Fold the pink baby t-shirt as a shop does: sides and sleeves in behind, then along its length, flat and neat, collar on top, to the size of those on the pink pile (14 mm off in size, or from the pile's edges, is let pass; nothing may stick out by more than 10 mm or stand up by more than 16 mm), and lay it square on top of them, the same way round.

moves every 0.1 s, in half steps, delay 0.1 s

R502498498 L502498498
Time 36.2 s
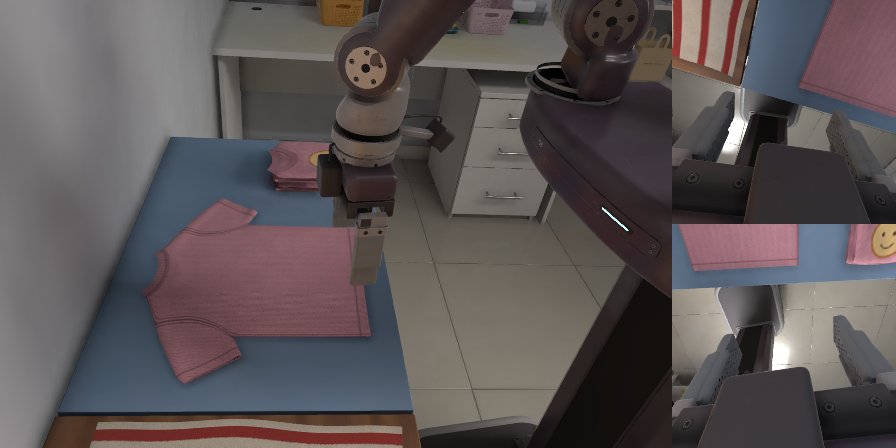C537 R525574439501600500481500598094e571465432 L512598368499600500481500598094e555488355

B502496498
B506485492
B513471484
R497502510 B518458478
B521449474
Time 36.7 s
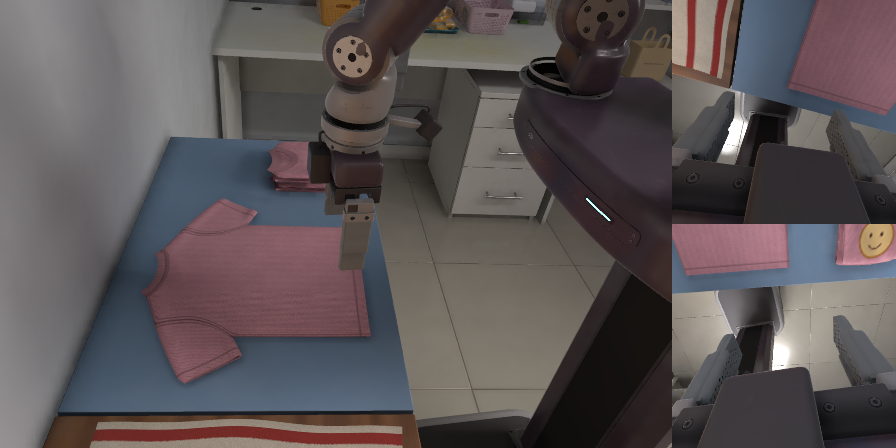C537 R522574451501600500485500599094e566465444 L506598380499600501485499599094e547488366

B523445471
B522447472
B519454476
B514465482
B509480489
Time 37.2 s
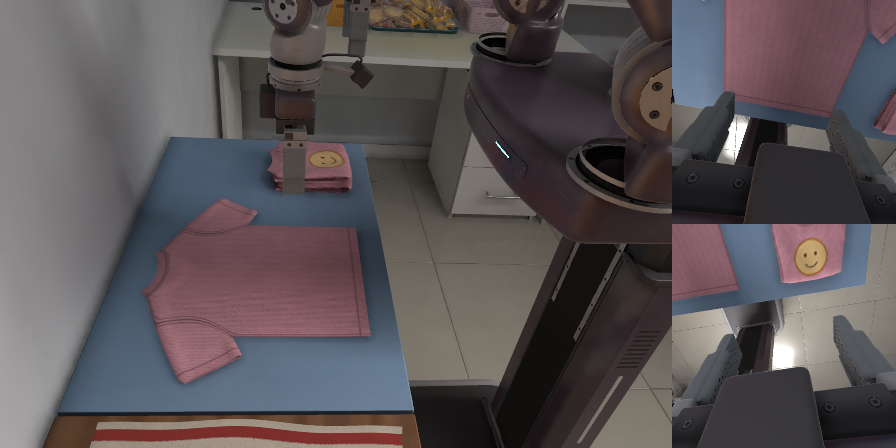C537 R513575484501600499494501600094e558465470 L490598415500600500494500600094e531487395

hold
hold
hold
hold
hold
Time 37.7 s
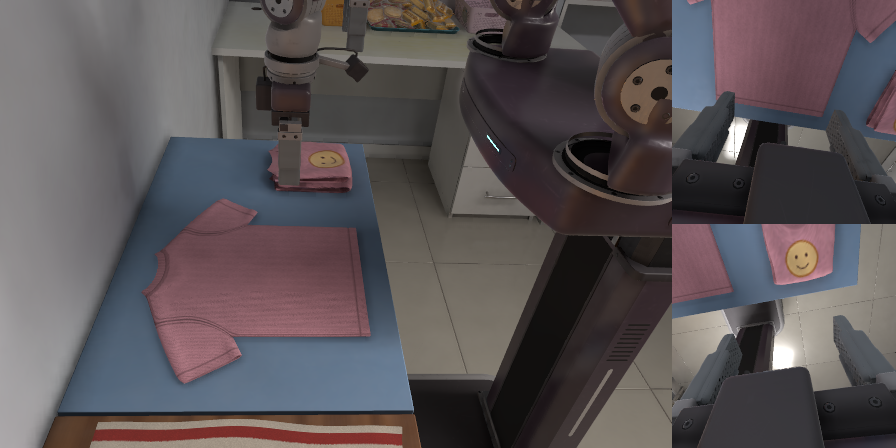C537 R513574484501600500494500600094e557465472 L490598415499600500495500600094e530487397

L500500506
hold
hold
hold
R503504482 L497498488500498500500
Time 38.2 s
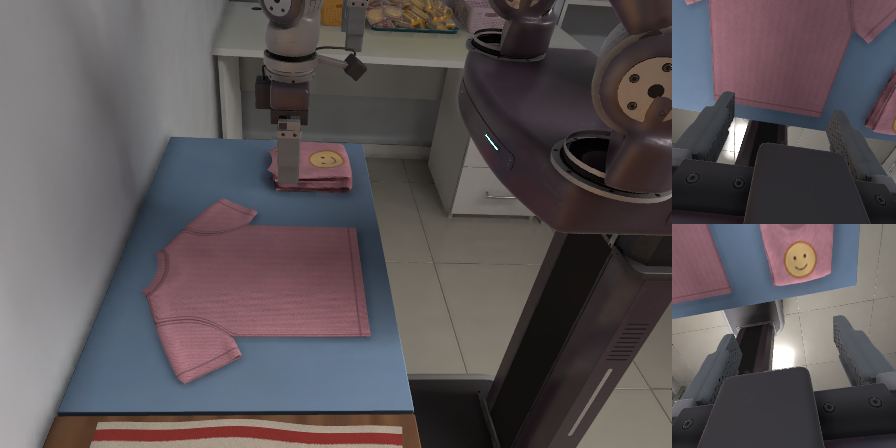C537 R513574485501600500494500600094e557465472 L489598416499600500495500600094e530488397

R504512468500500500495 L492500479500494500495
R505518456 L486502471500492500500
R508520450500500500497 L487502465500492500495
R508522444 L485502463500492500500
R509524440500500502496 L483504461500490500496
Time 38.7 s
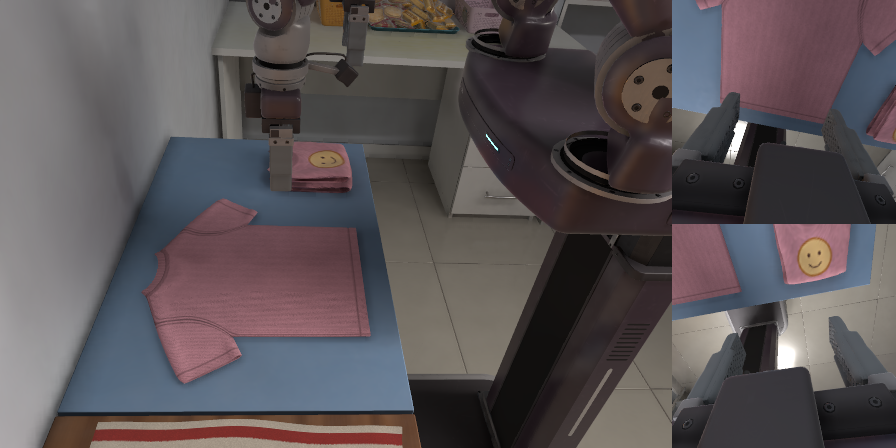C537 R513579475501600501494500600086e554466469 L486599409500600500488500599084e528488394

R509528437 L483506459500490500500
R511530433498500500495 L481510456500488502495
R510532429 L481512456500488502500
R510536427498498502496 L481514456500488500495
R510540425 L481516454500488500500
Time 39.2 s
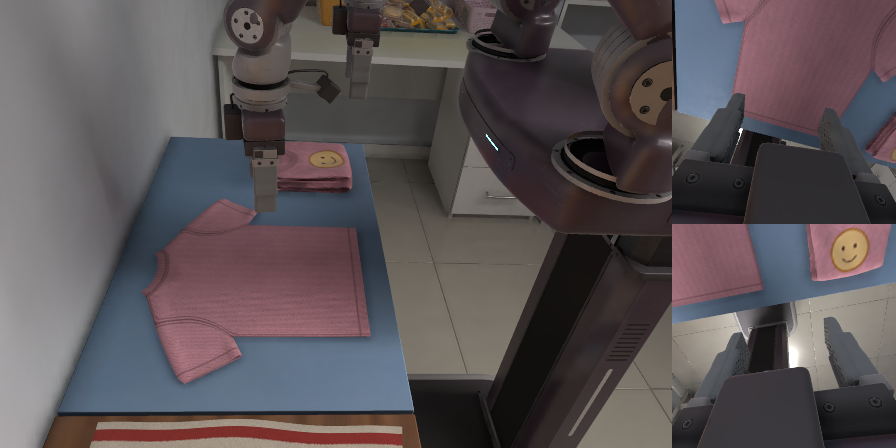C537 R515588457501600501494499600073e548469462 L481602398500600500478500598070e523491388

R510542425498500500495 L481520454500486500495
R508544422 L481524454500486500500
R508544420498500502495 L481524456500486500495
R508546420 L483526459498486500500
R510548421498500502495 L483526459498486502494
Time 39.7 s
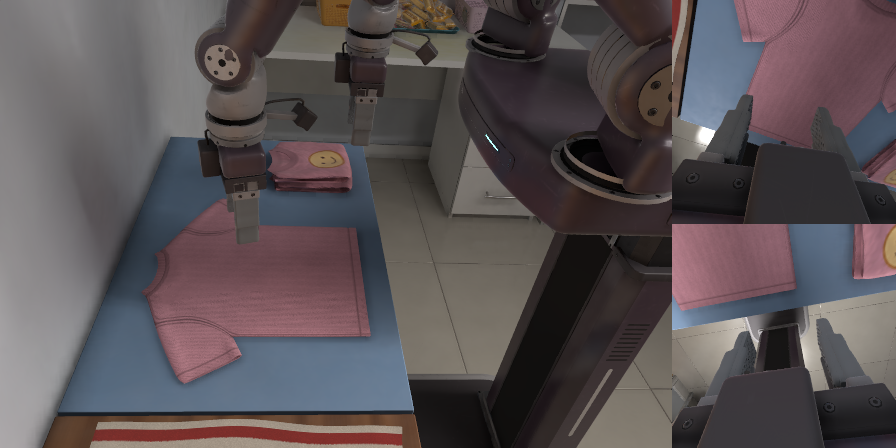C537 R517600438500600501494499600063e539477448 L475608387501600501466500594060e518497381

R510550421 L483528461500486502500
R510550423498500500495 L485530463500486500495
R508552424 L487530465500486500500
R508552426496500500496 L487530467500486502496
R510554429 L488532469500488502500
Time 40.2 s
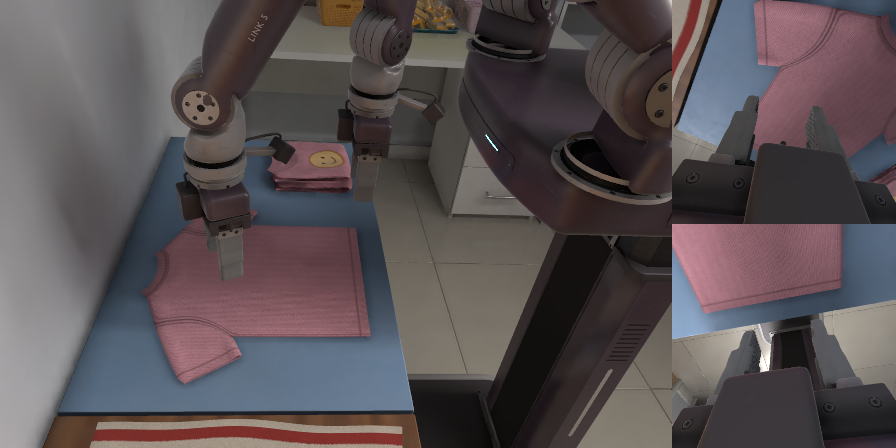C537 R518613418500600501494499600049e535489431 L471616377500600501455499589045e513504376

R509554431498500500495 L490536471498492500497
R507552432 L490538473498492500500
R505552434498500500496 L490542475500492502496
R505552438 L492544477500492502500
R506550444498500502497 L494546479500494500500
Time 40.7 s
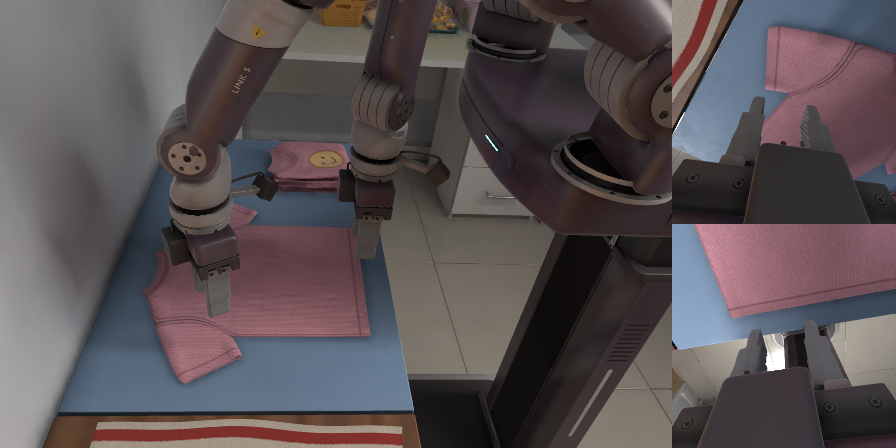C537 R520627401500600501494499600040e534504416 L468627370500600501448499585038e508514371

R506546448 L495546482500494500500
R504544450498498500497 L495544486500494502495
R503540456 L497540488498494502500
R505538460498500500500 L497536490
R503532466 L497532492500496500500
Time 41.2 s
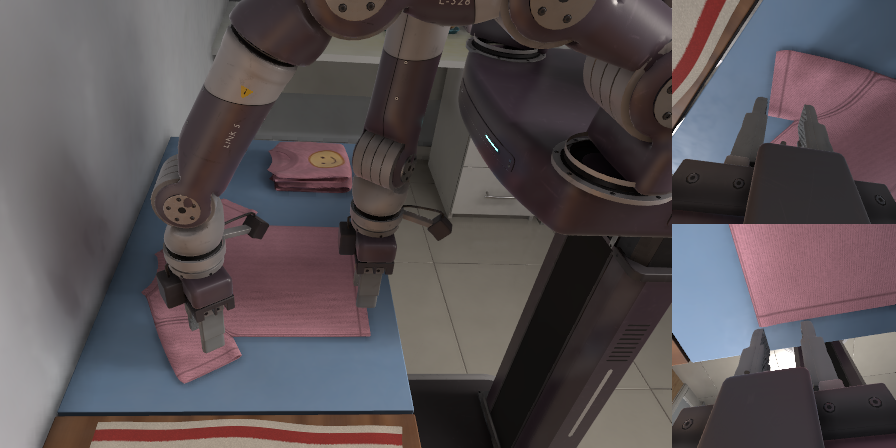C537 R521639388500600501494499600034e535516408 L466639365500600500444500583033e505524368

R502528472 L498526494500496500500
R503516484 L500514496
R502504494498500500497
R502498500498500502497 L502498502
hold
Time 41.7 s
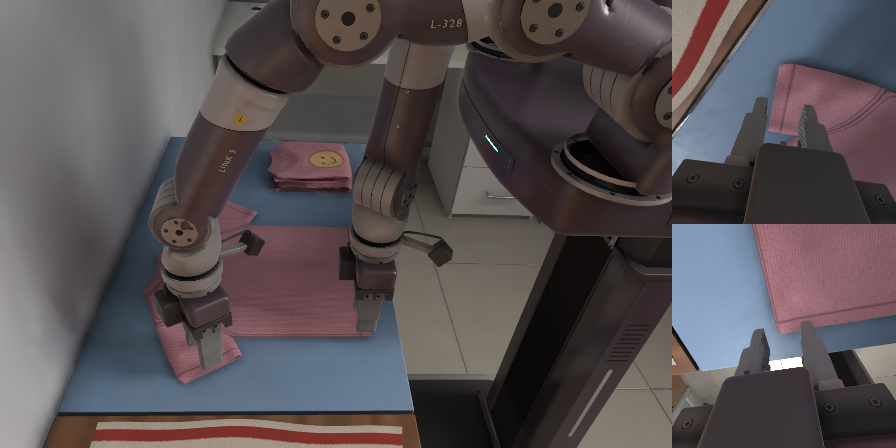C537 R521643384500600500494500600034e536521405 L466643364501600500442500582033e505528367

R502498502500500500497
hold
hold
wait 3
R502496504 L504496504
hold
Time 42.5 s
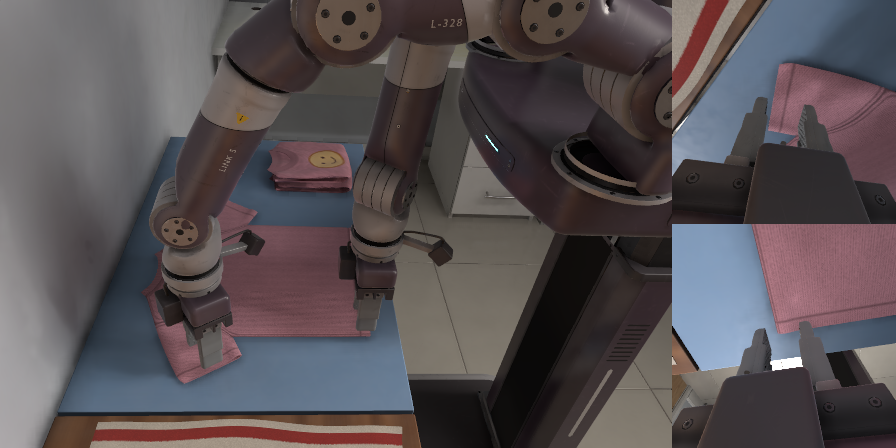C537 R521643384500600500494500600031e536521406 L466643364500600500442500582033e505528368

hold
hold
R504502502 L500500502
R504506504 L500506502
R504510504 L500510502
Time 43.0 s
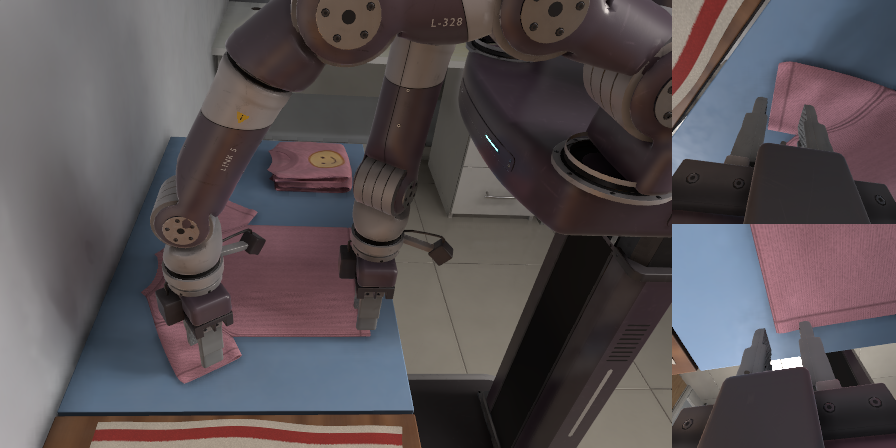C537 R521643385500600500494500600031e536521405 L466643364500600500442500582033e505529368

R502512506 L498512502
R502514506 L498512502
R502514506 L498512502
R502510504 L500510502
R504508504 L500506500
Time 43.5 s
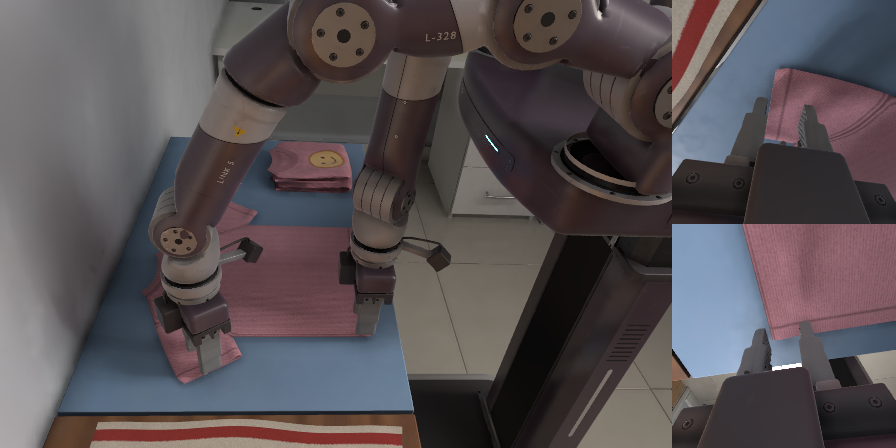C537 R521647386500600500494500600031e535524405 L465647364501600500442500582033e504532368

L500504500
hold
L502498502
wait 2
R500500502 L502500502
R500502502 L502502502
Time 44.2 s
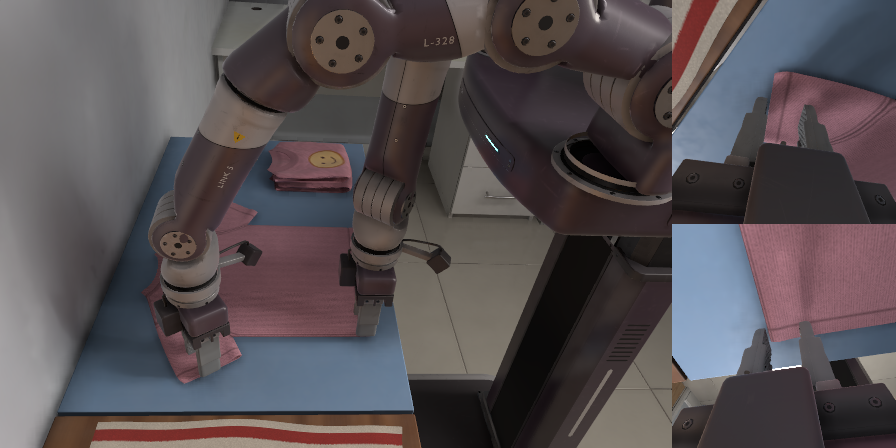C537 R521648386500600500494500600031e535525405 L465648364500600500442500582033e504533368

R502504502 L502504502
R502504502 L502504502
R502504500 L502504502
R502504500 L502502502
L502502502
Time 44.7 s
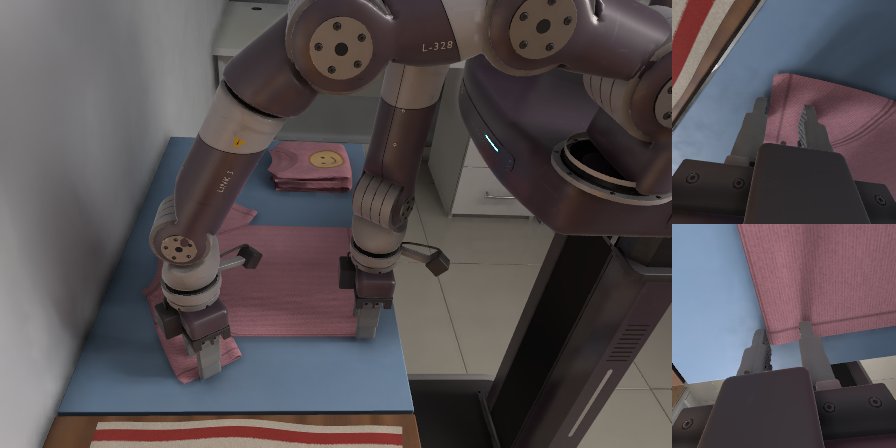C537 R521649386500600500494500600031e535526405 L465649364501600500442500582033e504535368

R502502502 L502504502
R500504502 L502504500
R500506502 L500504500500500502497
R502504502 L500502502500500502508
R502504502 L502502502
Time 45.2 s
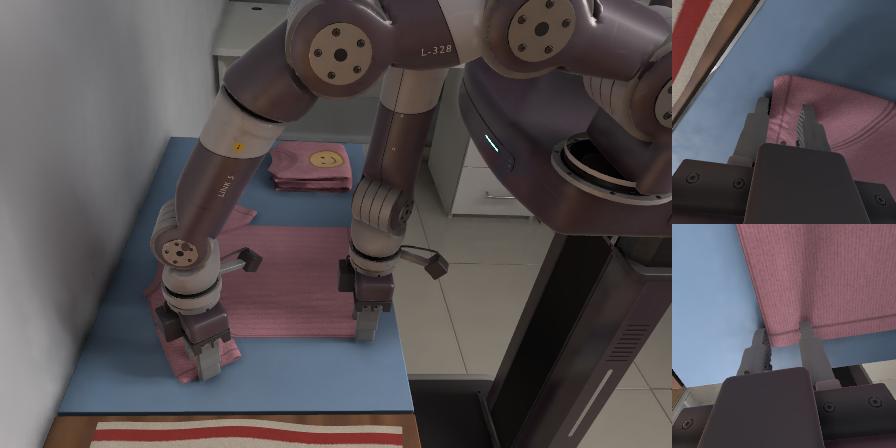C537 R521651386500600500494500600031e535527405 L465650364500600501442499582031e504535368

R502504502
R502504502
hold
hold
R502504502500500500497 L502502502500500498497
hold
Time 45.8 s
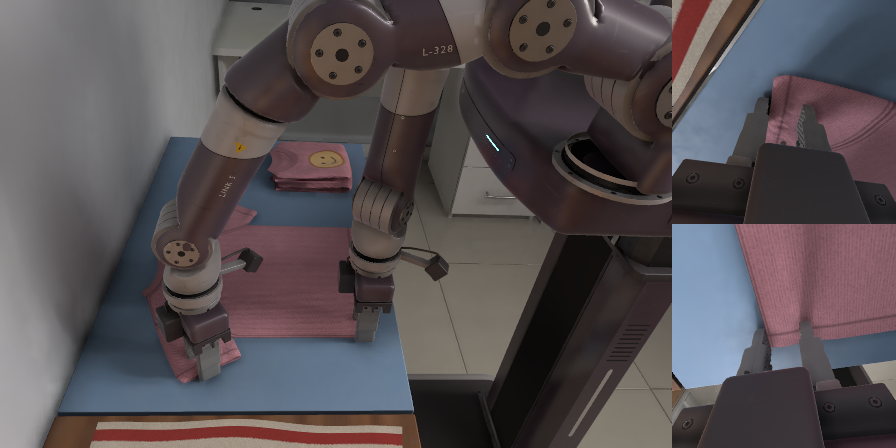C537 R521651386500600501494499600029e535528404 L465650364500600501442499582030e504536368

R502502504498500500495 L502504504500500500493
hold
R502504504500500500496 L502502504498500500497
R502502506500500500500
R502502506498500500496 L502502504500500498496
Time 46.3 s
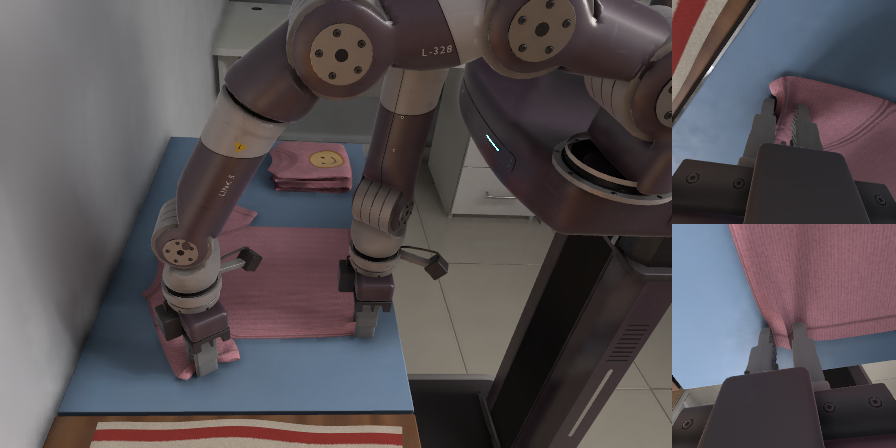C537 R521651387500600501494499600020e534528405 L464650365499600500442499582019e504536368

R502504506 L500504504
R502504506500500500496 L502502504500500498496
L502502506498500500500
R500502506500500500497 L502504504498500500497
L500504504
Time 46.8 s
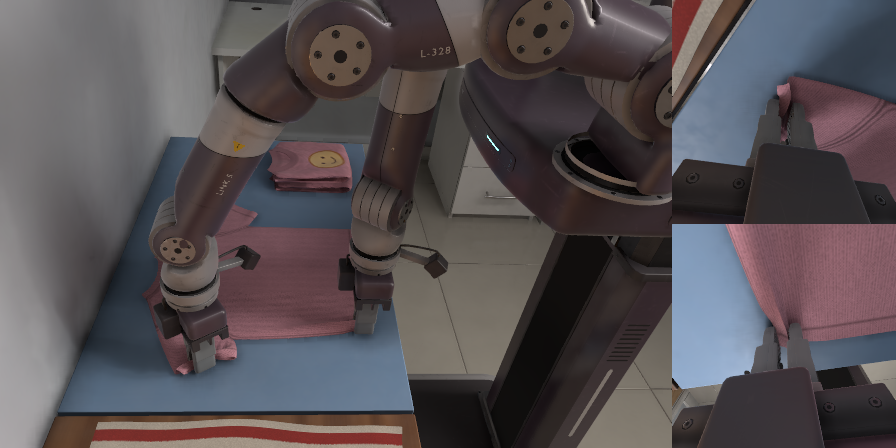C537 R521651387500600501494499600008e534527405 L464650366500600500442499582009e504536369

R502504506500500502497 L502502504500500498497
R502504506 L500502506
R501504508500500500500
L502504504
hold
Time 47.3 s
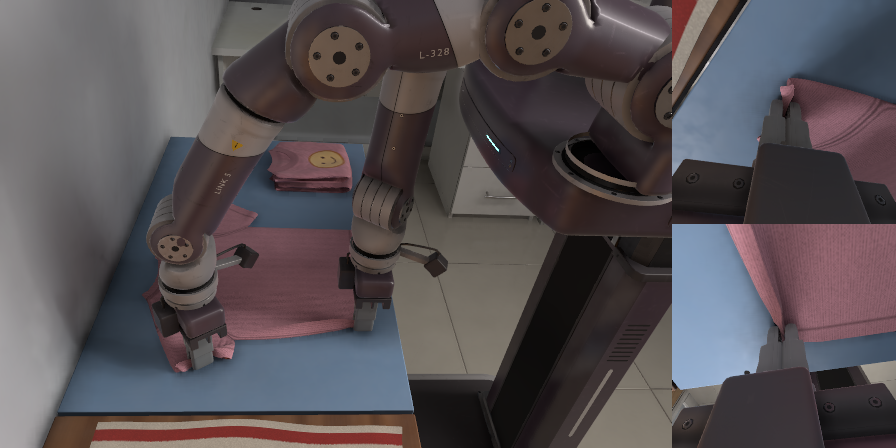C537 R521651388500600500494500600004e534527405 L463650366500600500442500582005e503537369

hold
L502502502
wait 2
R502502504
hold
R502504504500500500490
L502504502
hold
L502502502
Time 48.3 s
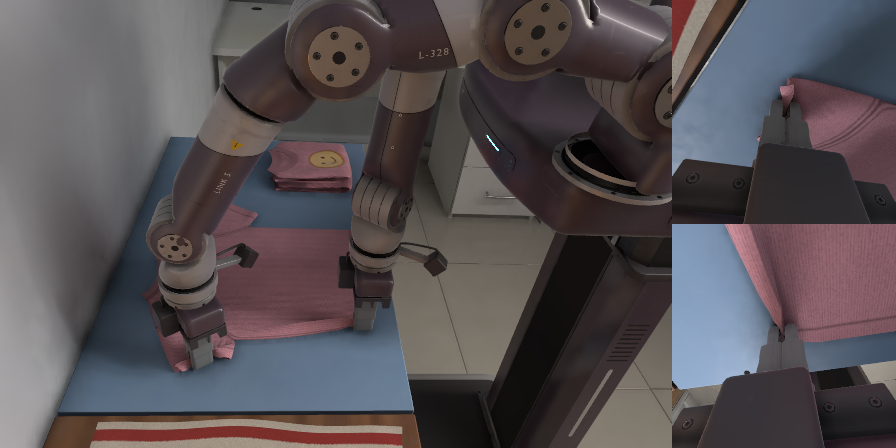C537 R521651388500600500494500600004e534527405 L463650366500600500442500582005e503537369

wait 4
L502504502
hold
L502502502
hold
hold
hold
L502504502
hold
hold
L502502502
hold
hold
hold
L502504502
hold
hold
L502502502
hold
hold
L502504502
hold
hold
L502502502
hold
hold
L502504502
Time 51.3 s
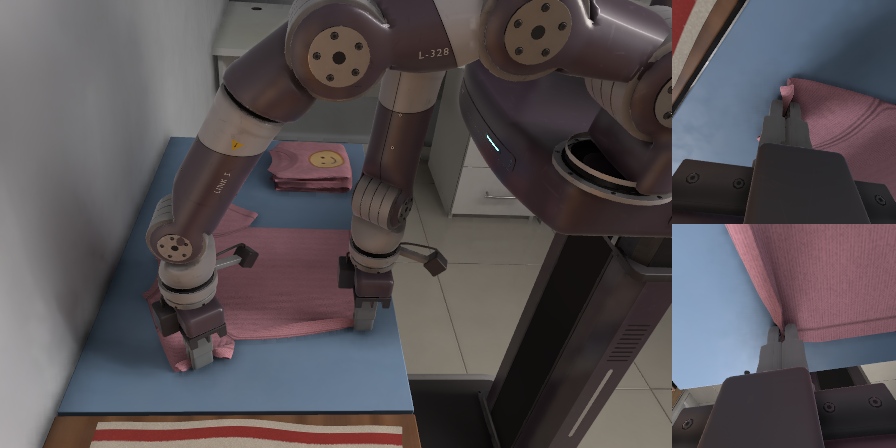C537 R521651388500600500494500600004e534527405 L463650366500600500442500582005e503537369

hold
hold
L502502502
hold
L502504502
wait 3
L502502502
hold
hold
R502500504496498500500 L502494502498498500500
R502498504494498500500 L502484504496498500500
R502494506492500499500 L502474506494502498500
R502492506490500501500 L501470508494504496500
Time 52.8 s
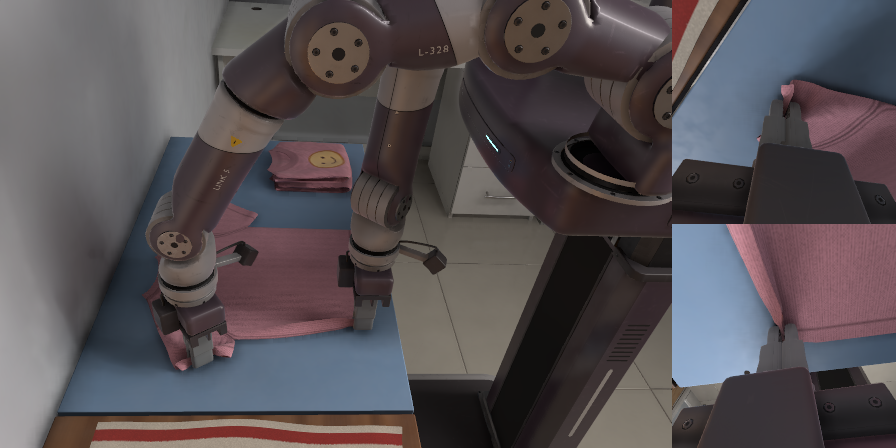C537 R521651388500600497493503600004e533526407 L463649367501600499442501581004e504534370

R500490506490500501500 L503468512494508496500
R500488506490500501500 L501468516492510495500
R499488508488500501500 L500466522492512495500
R501488510488500501500 L500468526492514495500
R501488512488500501500 L500468530492518495500
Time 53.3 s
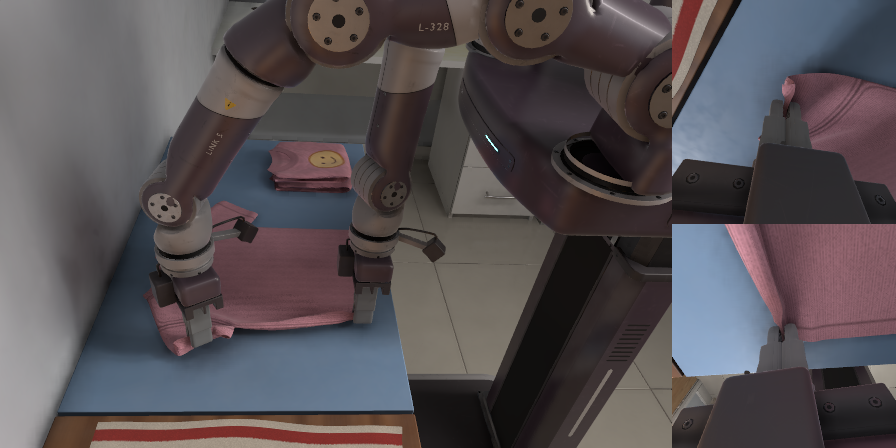C537 R521648389499599487494513599004e536525416 L463641370504600493449509586004e504529375

R501488512488500501500 L501470534492522495500
R501490514486500501500 L501470540492524497500
R503490516486500501500 L499472544490526497500
R503492518486502501500 L498478548490530497500
R503492518486502499500e515508543 L498480552490532497500
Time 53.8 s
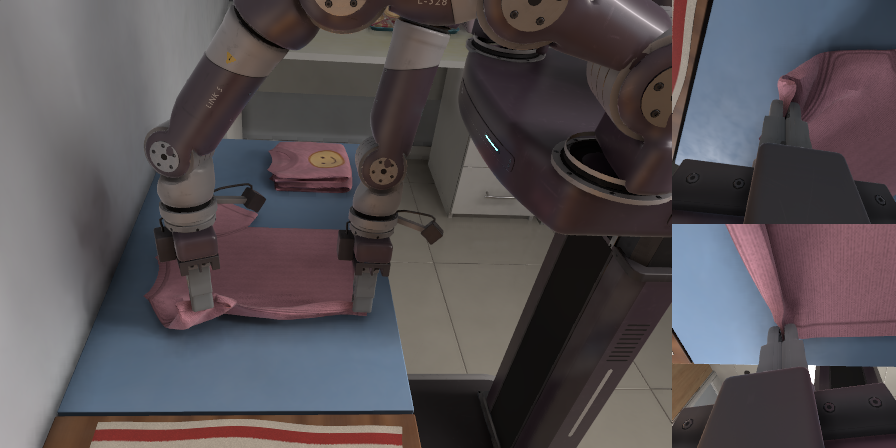C537 R521645392498597475493524597004e543527430 L462634380505599484468517593004e505525385

R505494518486500499500e505502535 L498484554490534497500
R503494518488500499500e496496524 L498488554490534497500
R503498518488500499500 L498496554490534499500
R501498518486500501500e487498517 L498500554490534499500
R503500518486500501500 L500504554490534501500
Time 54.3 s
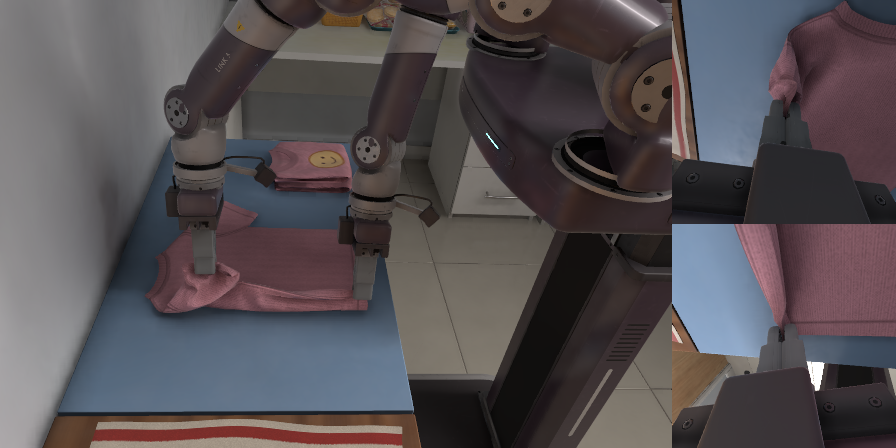C537 R521644396499593464494536593004e542527437 L461631394500597474498526596004e508526397

R501498516486500501500 L498506552492532501500
R503500514486500501500 L500512548492530501500
R501502512486502501500 L499514544492530501500
R501504510486502501500 L499520540492526503500
R501504510486500501500 L499522536492522503500
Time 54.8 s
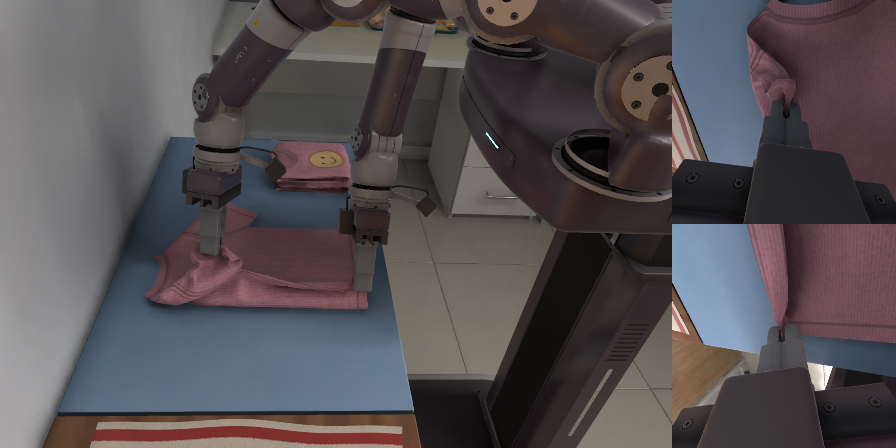C537 R520644400497588452495548588004e539528441 L460634407491594467524534591004e511532407

R501506510488500501500 L500524530492520503500
R501506508488500501500 L500524526492518503500
R502506504488500501500 L500526520492514503500
R502506504488502501500e483516509 L501526516494510506500
R502506502490502501500 L501526512496508506500
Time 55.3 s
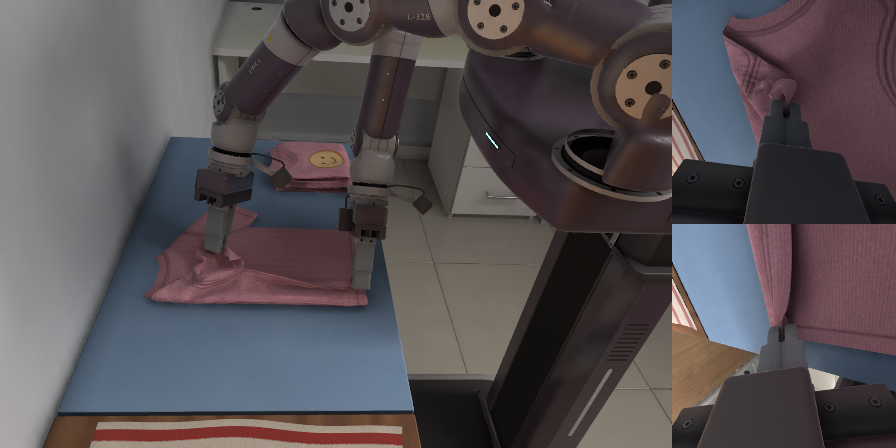C537 R520646402496581442494558582004e535532444 L460641414483591461537542583004e513541413

R502506502490500501500e484516505 L501524508496506504500
R502506500490500501500 L502522504494504504500
R502506500492500499500 L500520502
L502512500498502502500
R500500500498500500500 L502504500
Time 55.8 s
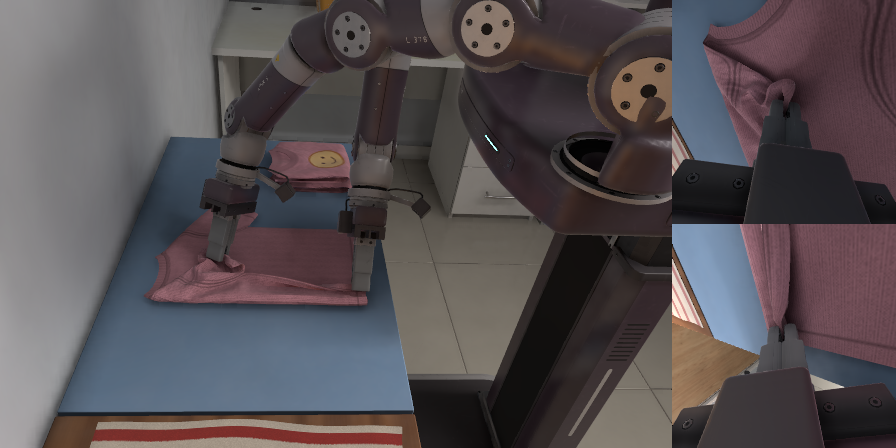C537 R520648403496577436495564577004e533535445 L460647416479589458539546580004e515548414

hold
hold
L502498498
hold
R502500496
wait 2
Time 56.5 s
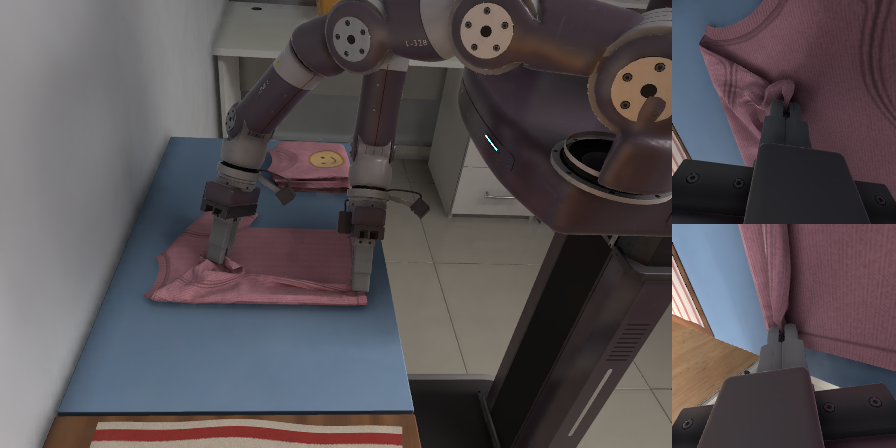C537 R520648403496576435495564576004e533536445 L460647416479588458539547579004e515548415

hold
R502498496e494498494 L502498496
R503498492e491496489 L502496494
R503496490 L503496490
R503496490 L503496490
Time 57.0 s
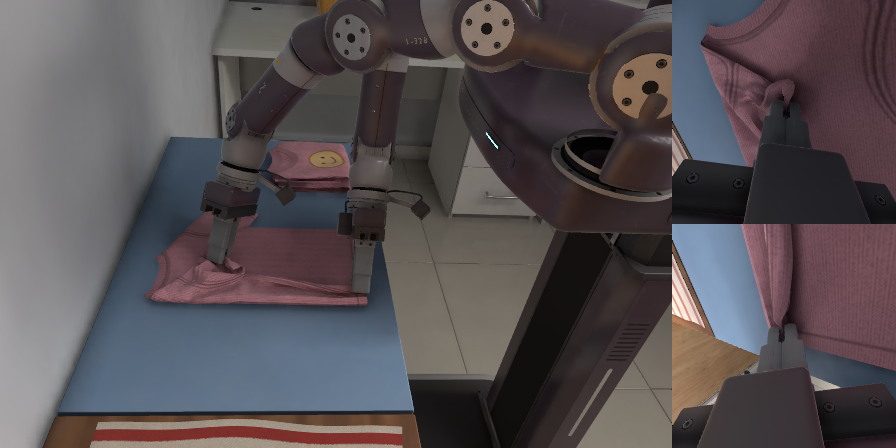C537 R520648401496576436495564576004e532535443 L460647415479588458539547579004e514547414

R503496490 L501496490
R503496490 L501494490
R503496490 L503494490
R503496492 L503496492
L502498494498500500500
